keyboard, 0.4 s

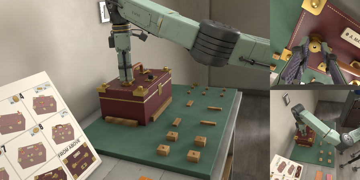R -53 239 839, 0 100 0, -4 0 100, 24. Camera 1223, -3 34 94, 100 8 0

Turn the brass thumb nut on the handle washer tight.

> q28 z15
